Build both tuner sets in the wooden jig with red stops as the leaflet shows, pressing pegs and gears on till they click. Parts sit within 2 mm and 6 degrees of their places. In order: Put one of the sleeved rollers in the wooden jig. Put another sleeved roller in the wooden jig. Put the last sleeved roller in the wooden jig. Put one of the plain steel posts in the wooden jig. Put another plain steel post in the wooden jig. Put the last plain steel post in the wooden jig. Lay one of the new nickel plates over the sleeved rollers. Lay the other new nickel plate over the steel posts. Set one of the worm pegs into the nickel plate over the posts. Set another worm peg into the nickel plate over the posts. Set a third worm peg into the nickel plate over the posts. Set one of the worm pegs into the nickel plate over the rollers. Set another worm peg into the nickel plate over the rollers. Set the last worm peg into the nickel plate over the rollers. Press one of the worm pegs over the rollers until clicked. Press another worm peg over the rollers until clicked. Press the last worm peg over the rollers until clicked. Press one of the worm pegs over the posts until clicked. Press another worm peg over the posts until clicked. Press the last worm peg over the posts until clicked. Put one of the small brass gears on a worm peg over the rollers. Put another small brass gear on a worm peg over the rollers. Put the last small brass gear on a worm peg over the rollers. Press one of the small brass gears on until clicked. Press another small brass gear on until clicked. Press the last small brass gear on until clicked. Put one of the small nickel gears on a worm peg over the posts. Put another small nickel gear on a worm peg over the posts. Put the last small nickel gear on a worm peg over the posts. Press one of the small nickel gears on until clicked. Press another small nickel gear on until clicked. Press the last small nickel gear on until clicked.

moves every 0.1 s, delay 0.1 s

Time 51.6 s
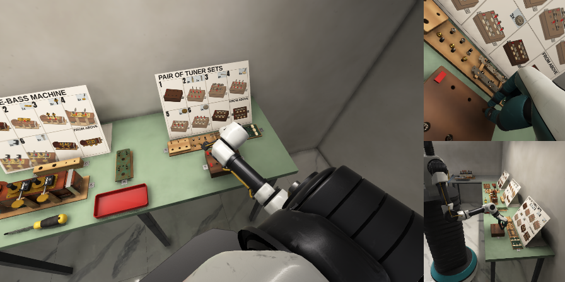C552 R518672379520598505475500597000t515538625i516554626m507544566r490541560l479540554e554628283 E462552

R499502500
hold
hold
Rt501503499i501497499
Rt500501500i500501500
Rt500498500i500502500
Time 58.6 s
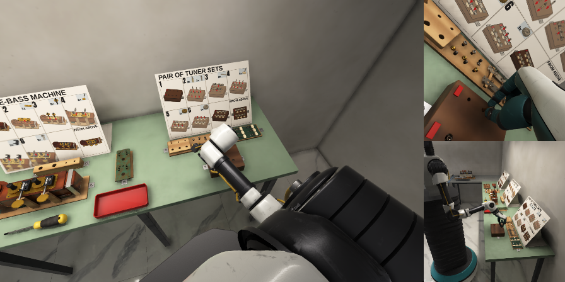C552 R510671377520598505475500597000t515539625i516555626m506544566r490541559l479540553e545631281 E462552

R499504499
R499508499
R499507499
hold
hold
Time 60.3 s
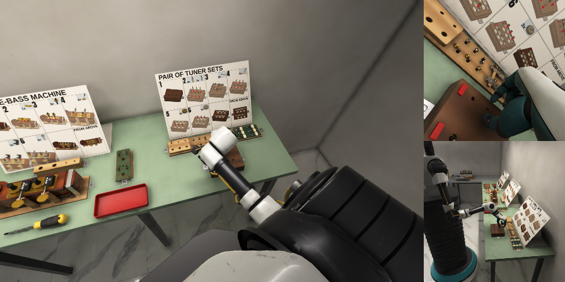C552 R510673377520598505475500597010t515529624i515565626m506543572r490539563l479539557e544631281 E462552

R486482503t500501500r500500502
R472486506
R458493509m500500501r500501501l500501501
R447497512
R442498513
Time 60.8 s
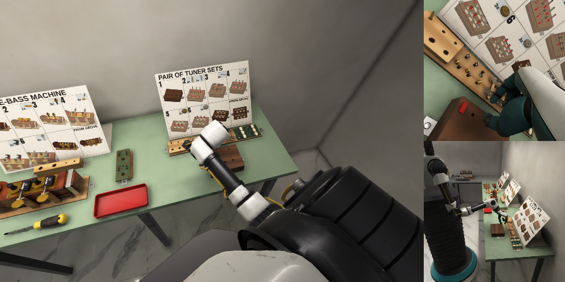C552 R498668380520598505475500597009t515530624i515563626m506543574r490540566l479539559e528631285 E462552

R440499513
R441498514
R442498513
R444498512
R448500511
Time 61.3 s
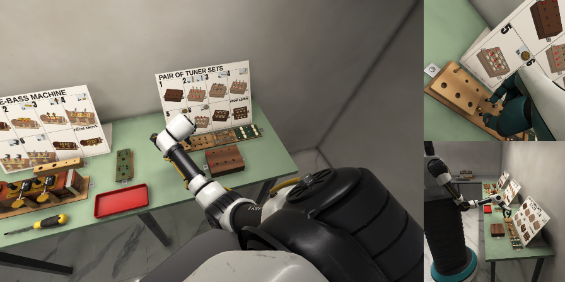C552 R467668388521598505475501597009t515530624i515563626m506543574r490540566l479539559e503623293 E462552

R458506509
R471514506
R485520502
R495519500
R499513499
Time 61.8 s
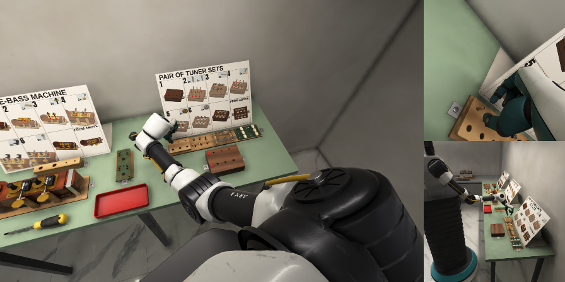C552 R454674391521598505475501597009t515530624i515563626m506543574r490540566l479539559e494615299 E462552

R501505499
hold
R500499498
hold
Rt500504500i501495500
hold
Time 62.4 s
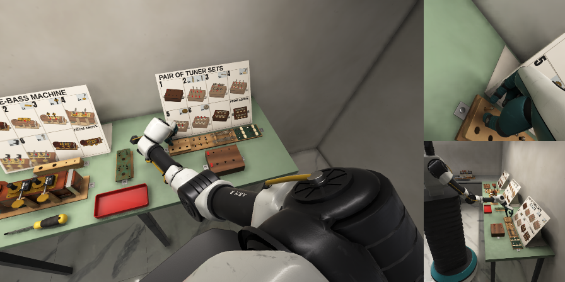C552 R454677391520598505475500597008t515530624i515563626m506543574r490540566l479539559e494615299 E462552

Rt500504500i501494500
Rt500504500i500495500
Rt500504500i500495500
Rt500504500i501494500
Rt500504500
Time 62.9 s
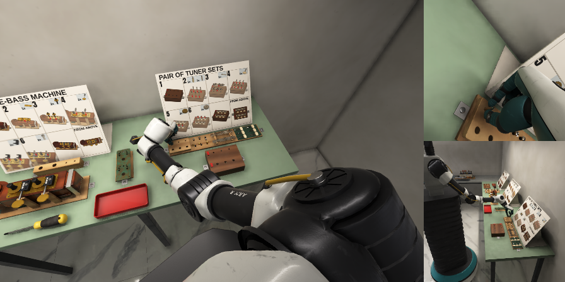C552 R454677391520598505475500597000t515536625i516555626m506543574r490540566l479539559e494615299 E462552

Rt500503499i501496498
R500497499t500506498i500494497m500500497r500500498l500500498
R500488499r500500497
R501478499t501507498i501493498m500500497l501500497
R506471496m500500497r500500497
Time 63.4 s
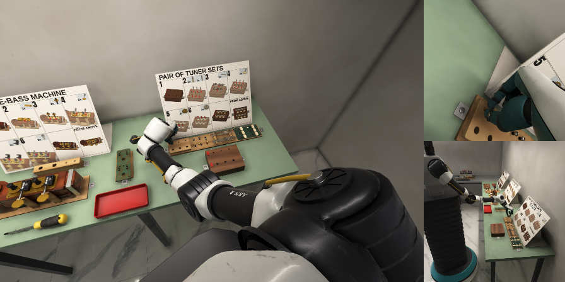C552 R454675391520598505475500597000t515537624i516554625m506543572r490540564l479539558e494616298 E462552

R514471494m500500497r500500497l500500498
R527478489
R539487486m500500497r500501498l500501498
R548495483
R551497483
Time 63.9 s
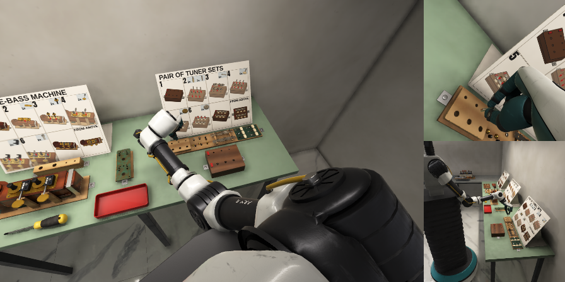C552 R466665387520598505475500597000t515537624i516553626m506543567r490541560l479540554e505624291 E462552

R552498482
R552499481
R550499482
R547499483
R539499486
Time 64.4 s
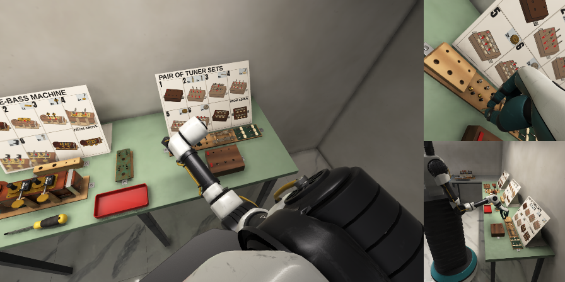C552 R493665378520598506475500597000t515537624i516553626m507543566r491541560l479540554e527632282 E462552

R530501489
R516505494
R507509496
R501507498
R500503499
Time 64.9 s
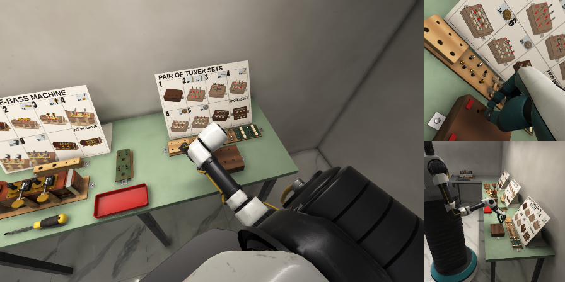C552 R501668375520598505475500597000t515537624i516553626m507543566r491541560l479540554e536632279 E462552

hold
hold
hold
R498498499
R497499499
R498501499
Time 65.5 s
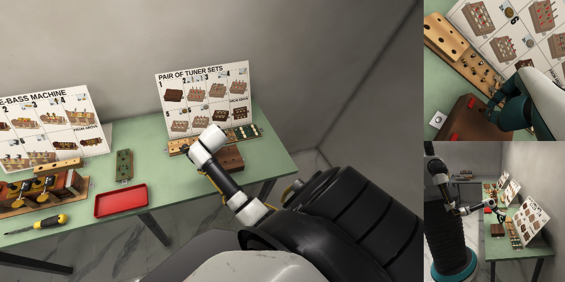C552 R501668374520598505475500597000t515537624i516553626m507543566r491541560l479540554e535632279 E462552

R500502500
R501503500
R500503500
R499502499
R499500499
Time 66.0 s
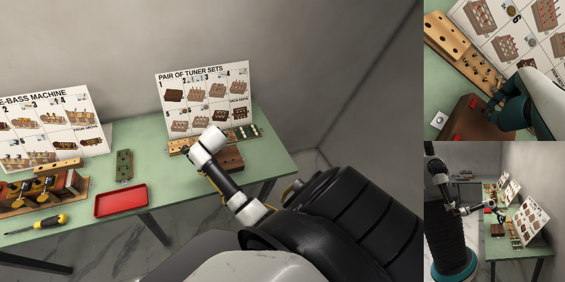C552 R501670375520598505475500597000t515537624i516553626m507543566r491541560l479540554e535632279 E462552

hold
Rt502505499i500495499m500501500
Rm500501501
R500502499i501494498
R499507499m500500501r499500501l500500501
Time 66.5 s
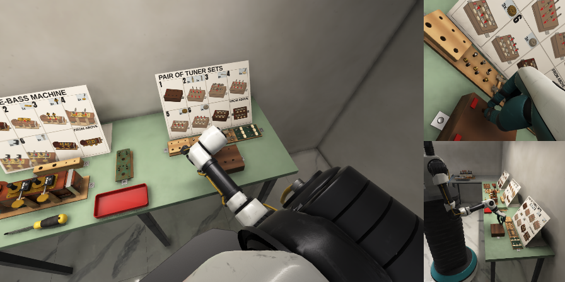C552 R501671375520598505475500597000t516537625i516554626m506544567r491541560l479540554e536632279 E462552

R499508499
R499504499
hold
hold
Rt500504499i500496499
Rt500501500i500499500
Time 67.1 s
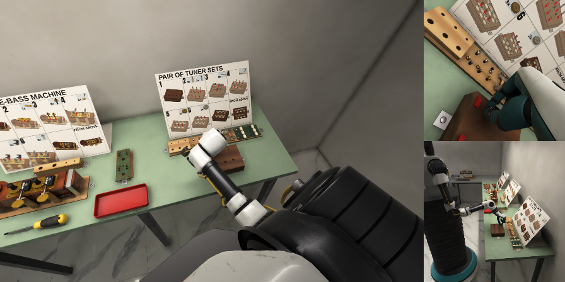C552 R501673375520598505475500597000t516537625i516553626m507544567r490541561l478541555e535632279 E462552

Rt500499500i500501500
Rt501497500i500503500
Rt500495500i499505500
Rt500491500i499511499m500500503r500500502l500500502
Rt499491499i499511498m500500502
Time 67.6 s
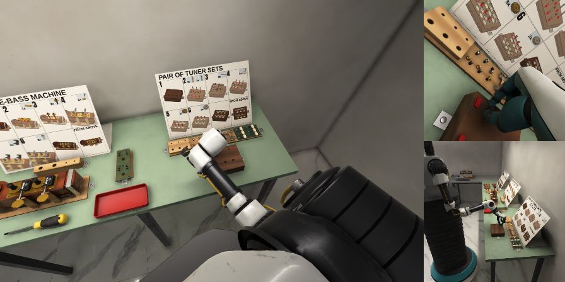C552 R501673375520598505475500597002t516533625i516557626m507544568r490541561l478541555e535632279 E462552

Rt499493499i499508499m500500502r500500502
R500498500500500501500i499501500m500500502r500500502l500500502
R502491501499500505500t500503500i500498501r500500502
R504484503497500510500m500500502r500500502
R508484507496500514500t500504500m500500502r500500502l501499501
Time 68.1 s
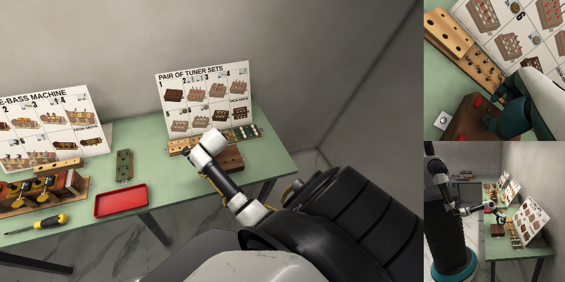C552 R502672375516599504475500597012t515527624i515565625m507544571r490541564l478540558e540632280 E462552

R511490510496500514500
R508495508497500510500m500500502r500499501
R503497503l500499501
hold
hold
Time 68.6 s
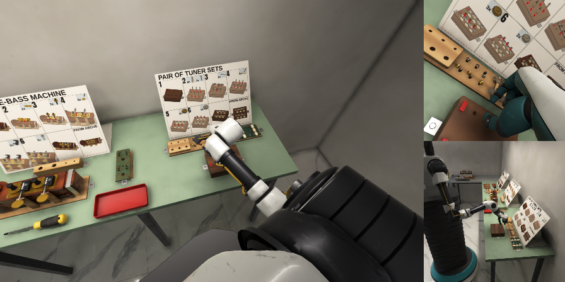C552 R504669378500600500475500597009t515530624i515564625m507544574r490540566l478539560e549629285 E462552

hold
Rt500499501i500502501
Rt500491502i499512502
Rt500476502i499527501
Rt500467500i500532499
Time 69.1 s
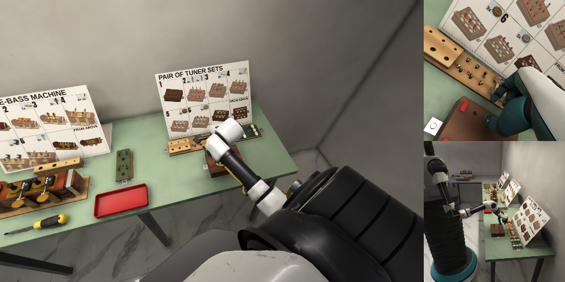C552 R504669378500600500475500597019t515524626i515572627m507544574r490540566l478539560e550629285 E462552

Rt500469497i501528496
Rt500480496
Ri500507498
hold
Rt500499500
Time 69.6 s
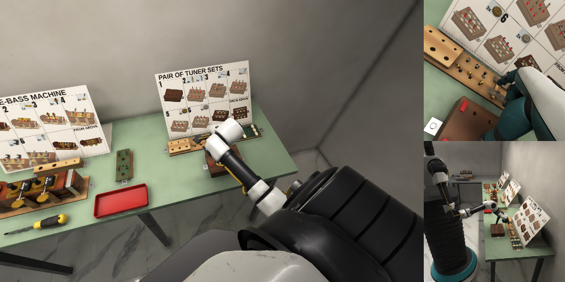C552 R504668378500600500475500597072t515488623i515606624m507544574r490540566l478539560e550629285 E462552

hold
hold
R499494500t500512502i500489502
R500490500
R501492503t500512501i500487500
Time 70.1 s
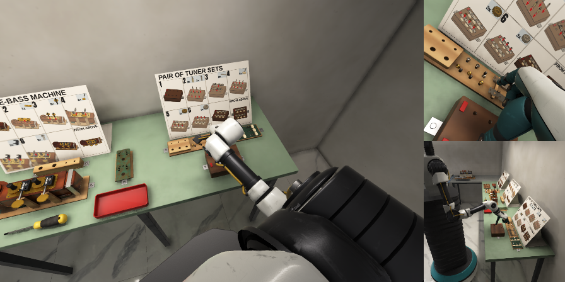C552 R504668378500600500475500597062t515494625i515599625m507544574r490540566l478539560e550628285 E462552

R504497506501500500500t500509497i500489493
R505501509t500509492i500489488
R505502509501500500500t500511485i501489484
R505502509501500500500t501509485i501490489
R505502509502500501500t501511489i501490494
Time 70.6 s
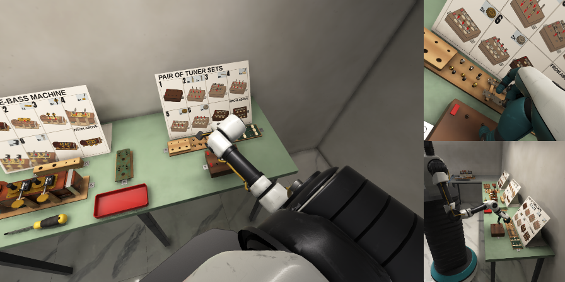C552 R506667381500600501475500597034t515512614i516578611m507544574r490540566l478539560e552627288 E462552

R505502509t501512495i501491498
R506503508i501495500
R506502508501500500500t501508500i500495500
R506502509502500500500t500497500i500499500l501500499
R505502509t500497500i501497499m500500497r500500497l501501498
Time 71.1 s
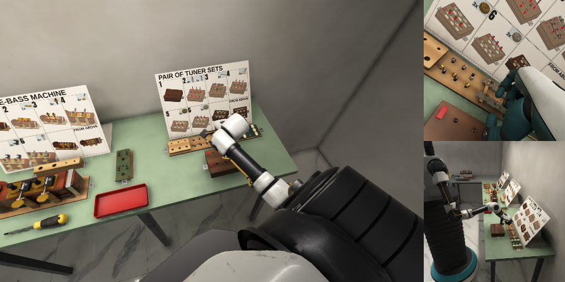C552 R509669386499600503475497597014t517526607i517567608m507544574r490540566l478539560e554626290 E462552

R505502509t500501500i500499500m499500500r500501500l501500500
R505502509501500500500r500500501l500500501
R505502509502500500500t501504500m500500502l500500501
R505502508t500501499i500497499m501500500r500500499
R505503508t500502500i500499500m500500501r500501500
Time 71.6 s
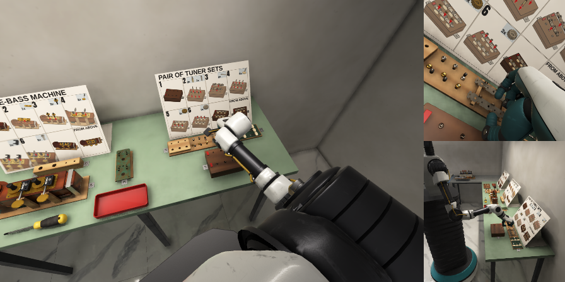C552 R512671391499600505475495597013t517527607i517566608m506544574r490540566l479539560e554624293 E462552

R505503508501500501500t500501499i500498499m500500499r500500499l500500499
R505504508502500501500t500501500i500501500m499500500r500500501l501500500
R505505507
R504507506502500500500i500501501m500500501l500500501
R503507506
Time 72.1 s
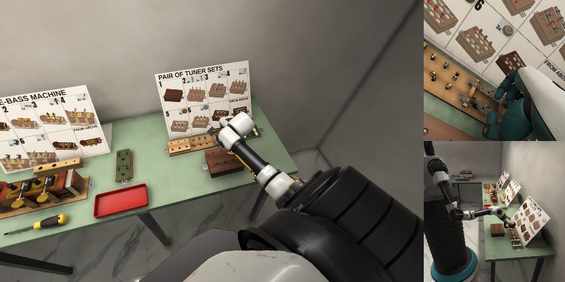C552 R515674395498600507475493597011t517529606i518565607m506544574r490540566l479539560e554624295 E462552

R502508504
R502509503501500500500
R501510501
R501511501
R499510500
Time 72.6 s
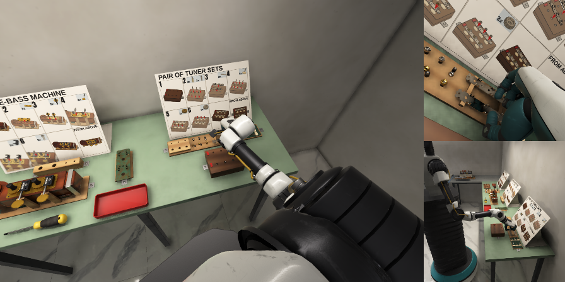C552 R516679397498600508475491596011t517529606i518566608m506544574r490540567l478539560e552624295 E462552

R499510499
R499509499
R500505499
hold
hold
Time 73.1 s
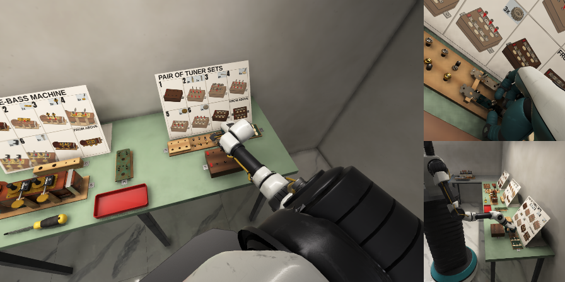C552 R516684397498600508475491596011t517529606i518566608m506544574r490540567l478539560e550625295 E462552

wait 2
Rt500505500i500495500
hold
Ri500495500
Ri501495500
Rt500498500i500499499
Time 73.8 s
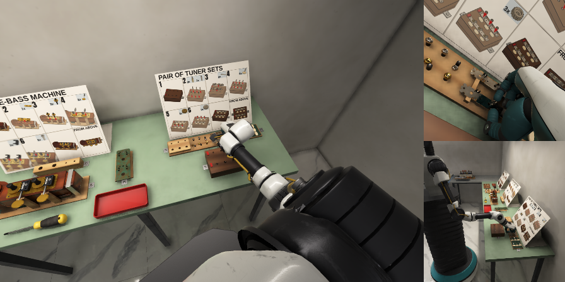C552 R516683397498600509475491596005t517533606i518561608m506544574r490540567l478539560e550625295 E462552

Rt501499499i501497498m500500499r500500498l501500499
Rt501501499m500500497r500500497l501500497
Rr500500497
R499494499t500504499i500497499m500500497r500500497l501500497
R499485499i500496499m500500497r500500497
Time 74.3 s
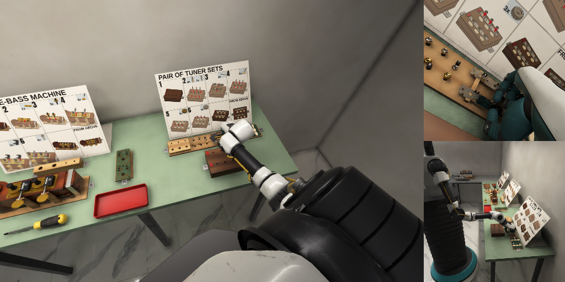C552 R516683397498600508475491596005t518532606i518560607m506544571r490540563l479539557e550625295 E462552

R499476495m500500497r500500497l500500498
R500471486m500500497r500500497l500500498
R500476471499500500500
R500486456498500499500m500500497r500501498l500501498
R500494446496500499500
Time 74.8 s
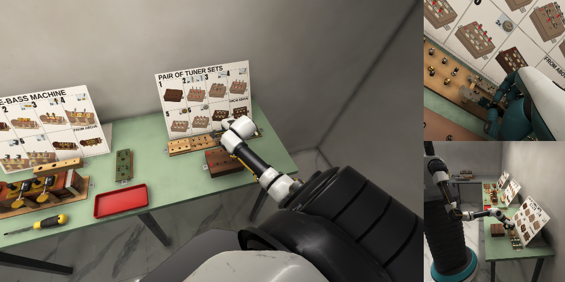C552 R516673390498600508475492596004t518532607i518560608m506544567r490540560l479539554e560624288 E462552

R500498443496500499500
R500499448497500499500m500501499r500501499l500501499
R500499456
R499501469
R499504482
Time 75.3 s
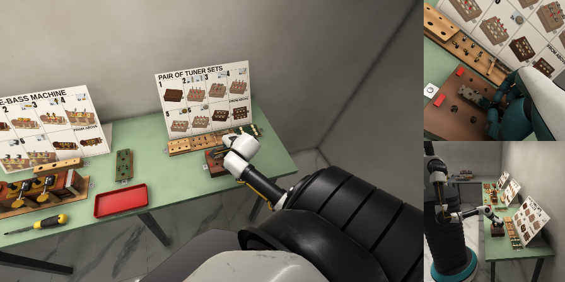C552 R516673366500600504475496597005t518532607i518560608m506545565r490541558l478541552e568625273 E462552

R499505492
R499502498499500500500
hold
hold
hold
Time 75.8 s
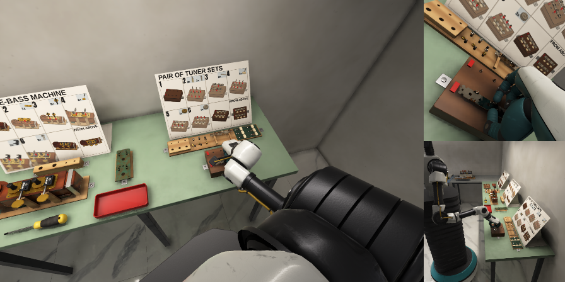C552 R516674363499600503475497597005t518532607i518560608m506545565r490541558l478541552e568625271 E462552

R498500500500499500500
R498501500
R499503500
R499504500
R499505500
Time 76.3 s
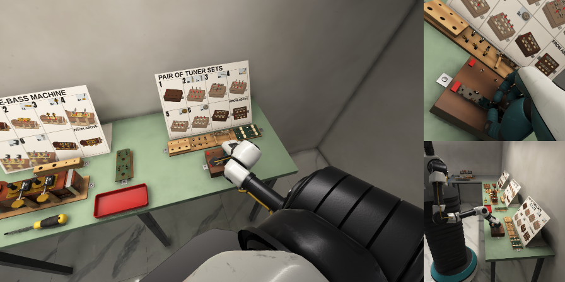C552 R516676363499600503474497597005t518532607i518560608m506545565r490541558l478541552e567625271 E462552

R499504500
hold
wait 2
Rt500502499i500498499
Rt501500500i500499500
Rt500498500i500502500
